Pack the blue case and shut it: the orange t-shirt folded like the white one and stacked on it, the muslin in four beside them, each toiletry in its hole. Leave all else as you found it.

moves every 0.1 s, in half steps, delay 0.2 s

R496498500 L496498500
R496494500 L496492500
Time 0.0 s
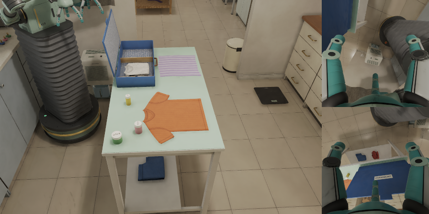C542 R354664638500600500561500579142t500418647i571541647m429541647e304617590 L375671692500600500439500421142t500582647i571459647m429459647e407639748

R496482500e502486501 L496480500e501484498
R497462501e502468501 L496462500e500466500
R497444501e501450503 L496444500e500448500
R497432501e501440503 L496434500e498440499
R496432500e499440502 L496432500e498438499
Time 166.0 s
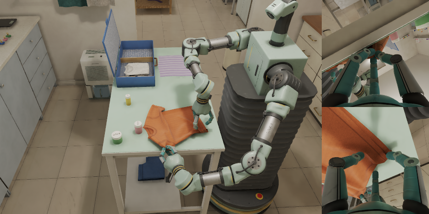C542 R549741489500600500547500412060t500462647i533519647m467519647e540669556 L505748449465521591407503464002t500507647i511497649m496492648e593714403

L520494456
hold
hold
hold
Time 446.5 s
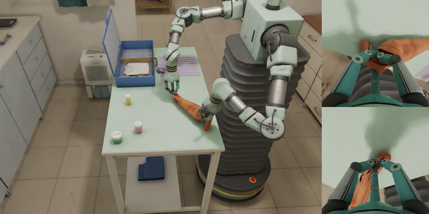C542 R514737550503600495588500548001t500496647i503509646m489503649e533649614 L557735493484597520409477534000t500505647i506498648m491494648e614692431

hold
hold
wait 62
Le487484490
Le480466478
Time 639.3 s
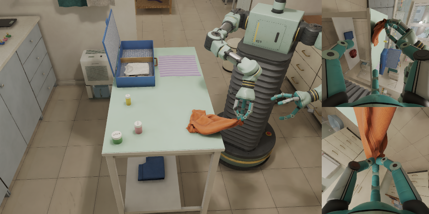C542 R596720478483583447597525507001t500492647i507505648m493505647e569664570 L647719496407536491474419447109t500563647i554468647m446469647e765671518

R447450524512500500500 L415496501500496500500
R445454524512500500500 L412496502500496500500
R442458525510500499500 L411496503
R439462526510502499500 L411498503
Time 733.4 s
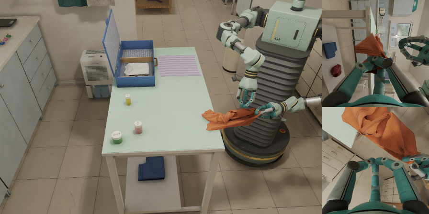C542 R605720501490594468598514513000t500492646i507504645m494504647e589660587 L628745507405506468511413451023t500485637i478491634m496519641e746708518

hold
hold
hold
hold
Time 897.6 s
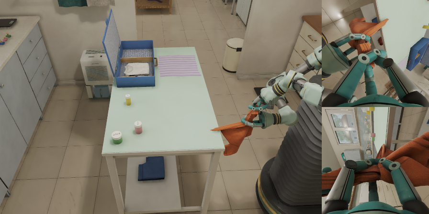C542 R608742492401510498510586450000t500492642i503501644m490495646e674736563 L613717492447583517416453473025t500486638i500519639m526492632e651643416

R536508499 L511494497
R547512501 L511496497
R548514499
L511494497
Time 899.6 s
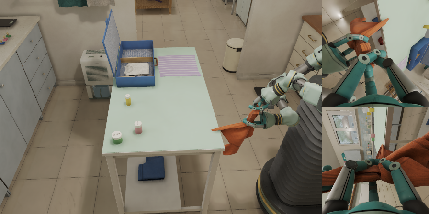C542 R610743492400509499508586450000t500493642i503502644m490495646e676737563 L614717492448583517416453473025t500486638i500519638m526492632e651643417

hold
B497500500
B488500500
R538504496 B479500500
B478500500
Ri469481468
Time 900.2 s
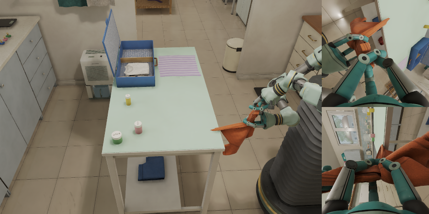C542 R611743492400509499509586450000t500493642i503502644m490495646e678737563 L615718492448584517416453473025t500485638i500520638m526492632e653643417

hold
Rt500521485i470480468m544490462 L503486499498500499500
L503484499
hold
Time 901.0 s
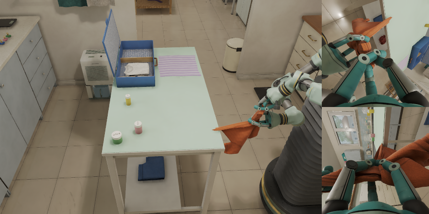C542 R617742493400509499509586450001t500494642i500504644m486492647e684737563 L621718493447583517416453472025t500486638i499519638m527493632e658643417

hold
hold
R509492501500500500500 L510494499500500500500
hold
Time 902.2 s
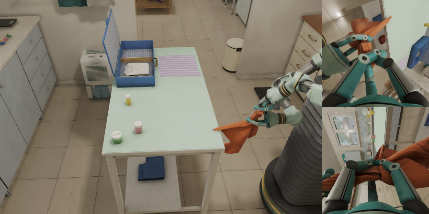C542 R614741493400510501508586450001t500494642i500504644m486492647e683736562 L620719493447582518417452472025t500486638i499520638m527493632e658645416

hold
hold
hold
hold
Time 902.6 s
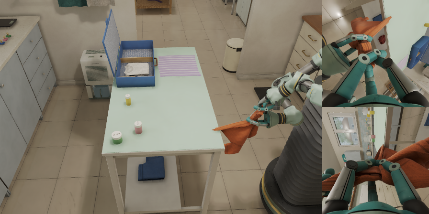C542 R614741493400510501508586450001t500494642i500504644m486492647e683736562 L620719493447582518417452472026t500485638i499520638m527493632e658645416

hold
hold
hold
hold
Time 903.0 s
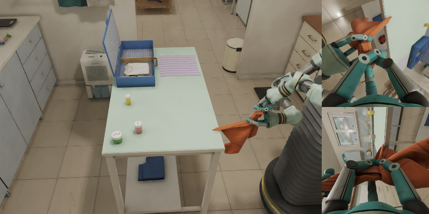C542 R614741493400510501508586450001t500494642i500504644m486492647e682736562 L620719493447582518417452472025t500486638i499520638m527493632e658645416

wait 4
B501500500
B508500500
R524502499 B519500500
B531500500
B539500500
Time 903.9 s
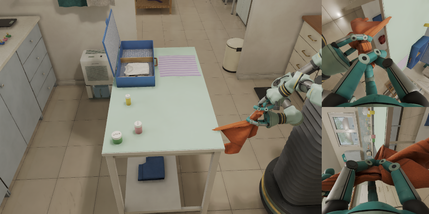C542 R614741493400509501508586450001t500494642i500504644m486492647e681736562 L620718493446582518417452472026t500485638i499520638m527494632e657645416

R507508500500498500500t500520486i471479469m544491463 B542500500
B539500500
Rm542493466 Lm504524484 B532500500
R507502504 B521500500
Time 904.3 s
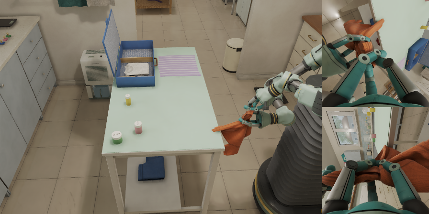C542 R601741492400509499508586450001t500495641i499505643m488490645e667737562 L605718492446582518417452472026t500486638i499520638m527494632e642645416

hold
hold
Ri474478471 Lm504524485
hold
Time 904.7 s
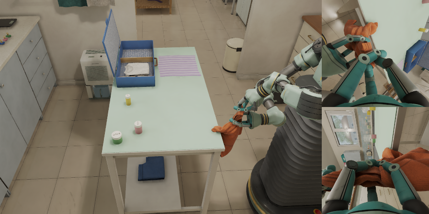C542 R591741491400509499508586449002t500495641i497505643m489488644e658737561 L595718491447583518416453472026t500485637i499520638m527494632e633644415

hold
hold
hold
hold
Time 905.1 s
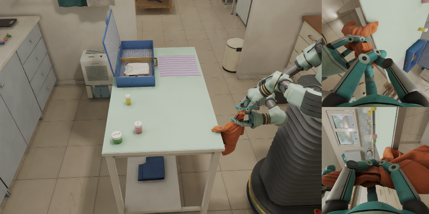C542 R593741491400509499508586450002t500495641i497505642m489488644e658737561 L597718491446582518417452472026t500485637i499520638m527494632e633645415

hold
hold
hold
hold
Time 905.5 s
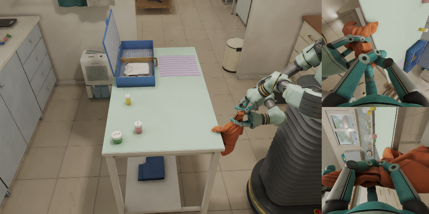C542 R592741491400509499508586449002t500495641i497505642m489488644e658737561 L596718491447583518417452472026t500486638i499520638m527494632e633645415

R502498501500500500500 L502498501500500500500
Lt500490490
hold
hold
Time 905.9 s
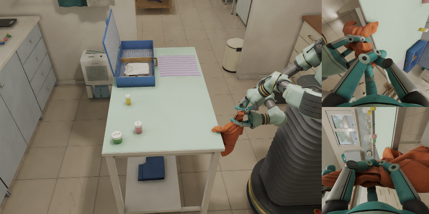C542 R592741491400509499508586449002t500495641i497505642m489488644e658737561 L596718491447583518417452472026t500485637i499520638m527494631e633645415

Rm541495468
Ri475478471
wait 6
R503494502 L504490500t500494494i474499480m502518489
R506486501 L506488499t500514503i493488497m481507506
R508478503 L507484500t500544511i523471509m450490516
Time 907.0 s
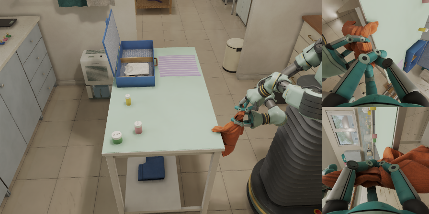C542 R593740491400509499508586449002t500496641i496505642m489488644e658737561 L596718492447583518417452472027t500485637i499521637m527494631e633645415

R509474501500498500500 L508482498t500558510i541460509m439483516
R511470502 L509478501t500559508i540452507m435481514
R511466502500498500500 L509478501t500531499i526473500m458486501
R513464501m538496470 L509476501t500511499i510489499m482494499
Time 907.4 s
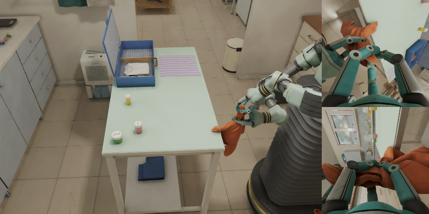C542 R594738491400509499509586449002t500498640i494506641m491487643e658737561 L597717491447582518417452472020t500520647i519501645m493488644e633644415

R513464501500498500500t500515489 L510476499t500499499i501498500m496499500
R514464500 L510474499t500498500m502501501
R512466500500498500500i478476473 L511470497
R512468500 L513466499m502500500
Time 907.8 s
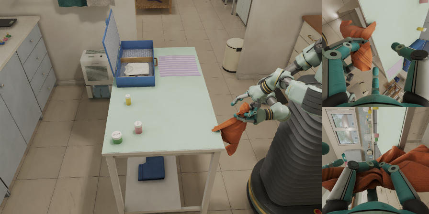C542 R595733491400510497510586450002t500499640i493507641m492487642e658737562 L598713491447583518417452472084t500549646i543475646m456475646e634641415

R512470500500496500500 L513464499
R512474500 L513462499
R510478499500496500500i478476472 L514462497
L513460494500504500500
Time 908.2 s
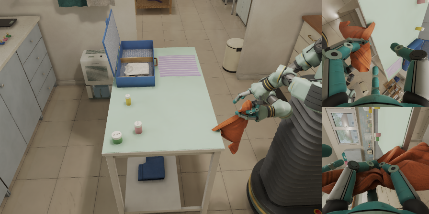C542 R596729491401510497511586450002t500499639i493507641m492487642e658736562 L599708491447583518417452472081t500548647i542476646m458476647e636637414

R507488500500498500500 L512460491499506502500
R507490500 L515460483499510502500
L515458476499514502500
L516458467499514502500
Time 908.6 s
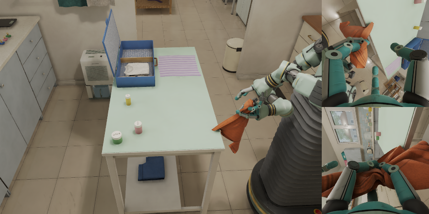C542 R597727491401511495512586451002t500499639i493507642m493487642e657736562 L601703490447583519416452473080t500548647i542476646m459476647e638632413

L514460462499514502500
L515462460499514502500
L513464461499512502500
L512468465499512502500
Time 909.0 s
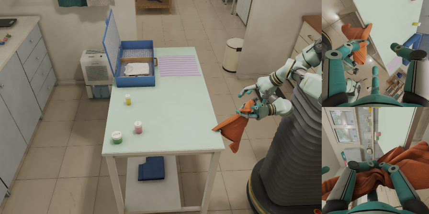C542 R597727491401511495512586451002t500499639i493507642m493487642e657736562 L602696486448582522415451480080t500548647i542476646m459476647e642629406

L512470470499510502500
L510480480
hold
hold
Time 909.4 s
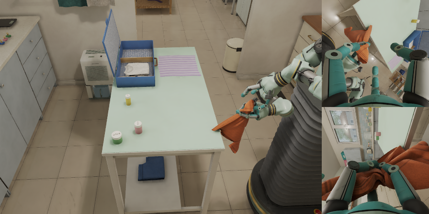C542 R597727491401511495512586451002t500499639i493507642m493487642e657736562 L604691480449582526414450486080t500548647i542476646m459476647e647629397

R507492500
hold
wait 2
L503510480502504504500
L501524461503508507500
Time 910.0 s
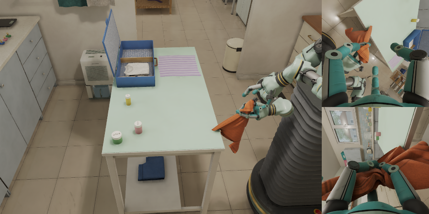C542 R597727491401511495512586451002t500500639i493508642m493487642e657736562 L604690478449582526414450487080t500548647i542476646m459476647e648629396

L501540437506512509500
L502550426507516511500
L505560420509518512500
L505568420509520515500
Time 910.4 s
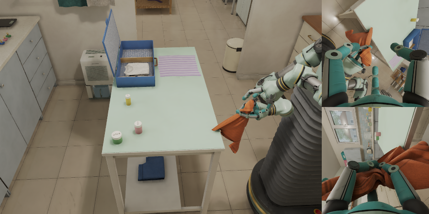C542 R597727491401511495512586451002t500500639i493508642m493487642e657736562 L604694474448580529415448490080t500548647i542476646m459476647e650634389

L504576425511520516500
L505582432511522516500
L506590449513520517500
L507598466513518520500
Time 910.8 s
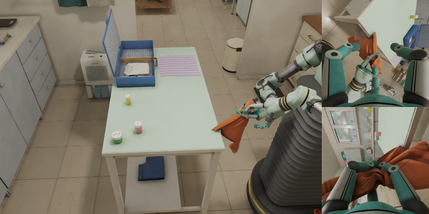C542 R597727491401511495512586451002t500500639i493508642m493487642e657736562 L604704461446574539418442496080t500548647i542476646m459476647e660651373

L510604485513512520500
L513610494515504521500
L518612502515500521500
L525616506518496521500
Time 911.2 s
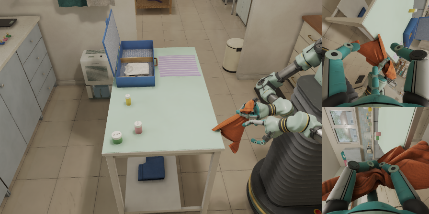C542 R597727491401511495512586451002t500500639i493508642m493487642e657736562 L604720454443565550424435499080t500548647i542476646m459476647e670668364

L529614511518496521500
L530614512516496519500
L533610516514498518500
L533608518514498518500
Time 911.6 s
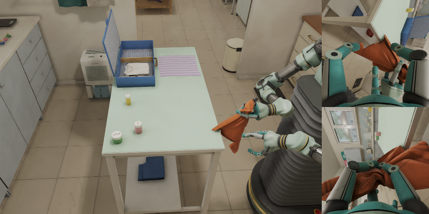C542 R597727491401511495512586451002t500500639i493508642m493487642e657736562 L606739454436554555432427492080t500548647i542476646m459476647e677687363

L534602521513496517500
L533594523511496516500
L530584524510496514500
L527572521509498512500
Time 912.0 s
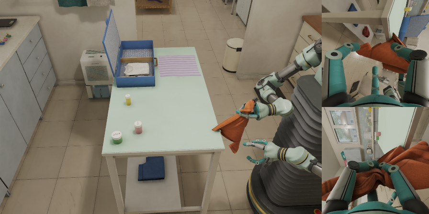C542 R597727491401511495512586451002t500500639i493508642m493487642e657736562 L610756457431543558439422485080t500548647i542476646m459476647e687708367

L519550514
hold
hold
hold
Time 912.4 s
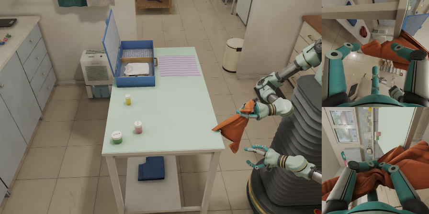C542 R597727491401511495512586451002t500500639i493508642m493487642e657736562 L614769460427535559445419480080t500548647i542476646m459476647e699723374

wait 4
L502496504
hold
hold
hold
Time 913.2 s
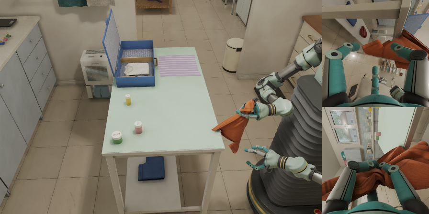C542 R597727491401511495512586451002t500500639i493508642m493487642e657736562 L615770461427534559445419480080t500548647i542476646m459476647e700725375

hold
L512504507500496500500
L519512514500492500500
L528522522500486500500
L530526528500484500500
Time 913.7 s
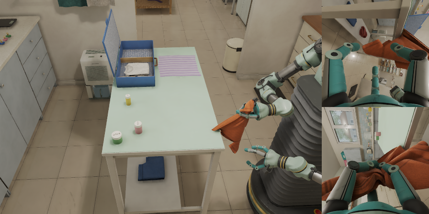C542 R597727491401511495512586451002t500500639i493508642m493487642e657736562 L615771461427534559446419479080t500548647i542476646m459476647e700725375

L529530532500482500500
L523530535500480500500
L513530536500482500500
L504528538499484502500
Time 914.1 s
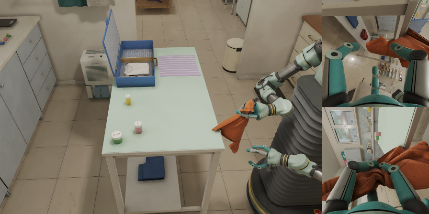C542 R597727491401511495512586451002t500500639i493508642m493487642e657736562 L619775465422534552447419475080t500548647i542476646m459476647e705732380

L489528536499488502500
L479526537
L464524534500496500500
L456520534500496500500
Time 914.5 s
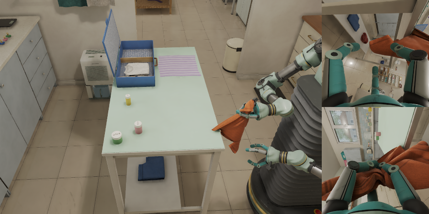C542 R597727491401511495512586451002t500500639i493508642m493487642e657736562 L619781471417534545450419470080t500548647i542476646m459476647e709739389

L449516529
L445514527
L446510523500498500500
L451506519
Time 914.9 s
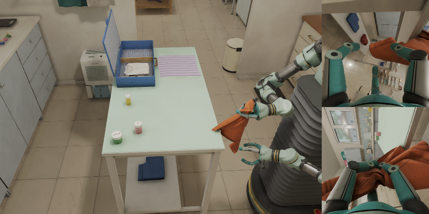C542 R597727491401511495512586451002t500500639i493508642m493487642e657736562 L612784476417534543451419469080t500548647i542476646m459476647e704744397

L468502513
hold
hold
hold
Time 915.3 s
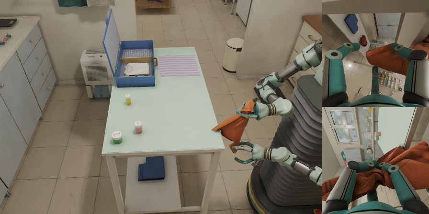C542 R597727491401511495512586451002t500500639i493508642m493487642e657736562 L604786479416534543451419469080t500548647i542476646m459476647e698745402

hold
hold
hold
hold
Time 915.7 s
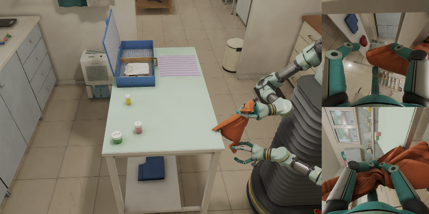C542 R597727491401511495512586451002t500500639i493508642m493487642e657736562 L604786479416534543451419469080t500548647i542476646m459476647e697745403

L502496501
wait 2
L502494501t500495500i496503500m504503500
L500494500
L501492498t500495500i496503500m504503500
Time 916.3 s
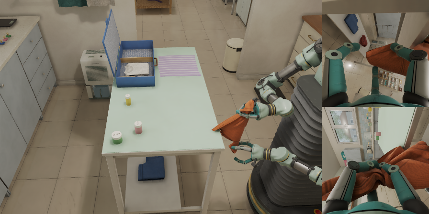C542 R597727491401511495512586451002t500500639i493508642m493487642e657736562 L604786479416534543451419469080t500548647i542476646m459476647e697745403

L501492498t500495500i496502500m504503500
Lt500495500i496502500m504502500
L502494501t500495500i496502500m505502500
Lt500495500i496502500m505502500
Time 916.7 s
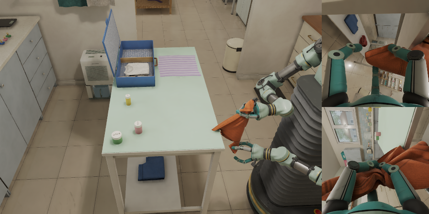C542 R597727491401511495512586451002t500500639i493508642m493487642e657736562 L603785478416534543451419469067t500541647i537479646m464479647e697744402

Lt500495500i496502500m505503500
Lt500495500i496502500m504503500
Lt500495500i496502500m504503500
Lt500495500i496502500m504503500
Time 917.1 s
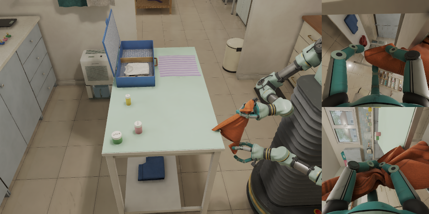C542 R597727491401511495512586451002t500500639i493508642m493487642e657736562 L603785479416534543451419469056t500534647i532481646m469482647e696744402

Lt500495500i496502500m505503500
Lt500495500i496502500m505502500
Lt500495500i496502500m505502500
Lt500495500i496502500m505503500
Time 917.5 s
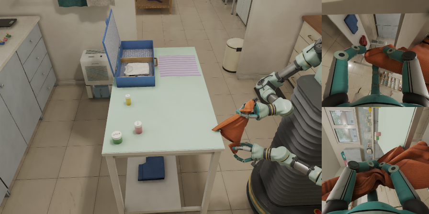C542 R597727491401511495512586451002t500500639i493508642m493487642e657736562 L603785479416534543451419469044t500528647i528484646m474485647e696744402

Lt500495500i496503500m504503500
Lt500495500i496503500m505503500
Lt500495500i496503500m505503500
Lt500495500i496502500m505503500
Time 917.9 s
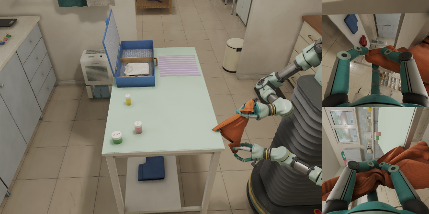C542 R597727491401511495512586451002t500500639i493508642m493487642e657736562 L603785479416534543451419469032t500522647i523486646m480488647e696744402

Lt500495500i496502500m505503500
Lt500495500i496502500m505503500
Lt500495500i496502500m505503500
Lt500495500i496502500m505503500
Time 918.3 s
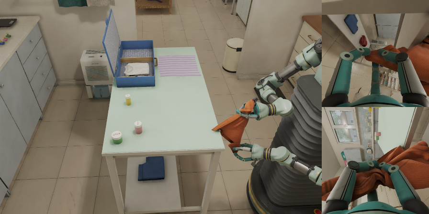C542 R597727491401511495512586451002t500500639i493508642m493487642e657736562 L603785479416534543451419469020t500515647i518489646m485492647e696744402

Lt500495500i496502500m505503500
Lt500495500i496503500m505503499
Lt500494500i496503500m506503499
Lt500493499i496503500m506504499
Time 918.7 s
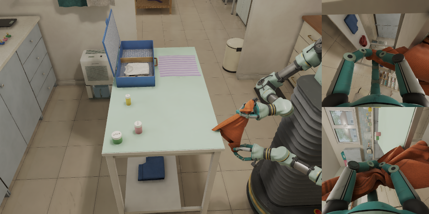C542 R597727491401511495512586451002t500500639i493508642m493487642e657736562 L603785479416534543451419469009t500510647i514492647m490494648e696744402

Lt500492499i495503500m507505499
Lt500497499i495503500m503503498
Lt500497498i494503499
Li493504499
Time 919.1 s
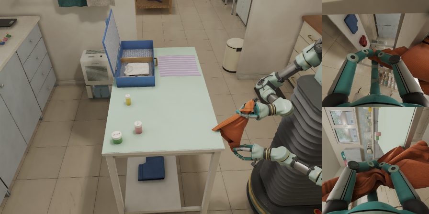C542 R597727491401511495512586451002t500500639i493508642m493487642e657736562 L603785479416534543451419469005t500508649i511494648m491493650e696744402

Li493504499
Lt500494497i496502497m506505496
Lt500483491i483509488m520512488
Lt500474484i472516477m531518476
Lt500470479i466520469m536522468
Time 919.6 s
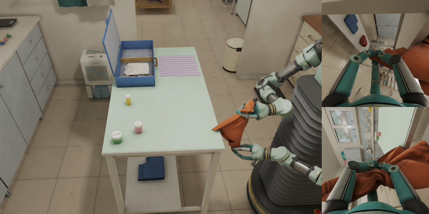C542 R597727491401511495512586451002t500500639i493508642m493487642e657736562 L603785479416534543451419469004t500508648i509495648m490494649e696744402

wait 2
Li467519470
hold
Ri477477472m536495471
Rt500506497i483481481m530498480
Rt500472513i515500507m496517507
Rt500434512i560526510m451544510
R507492500t500424506i572536504m441547506
Rt500445495i562530496m446541495
Rt500475493i532514492m472521492
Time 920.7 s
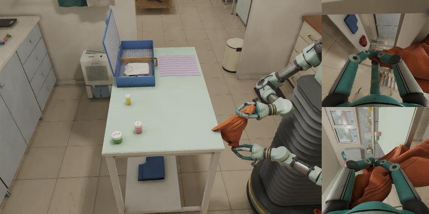C542 R597726491401511495512586451024t500474651i510511650m482501650e657736562 L604785479416534543451419469002t500507648i508495648m491493648e696744402

hold
Rt500497499
hold
hold
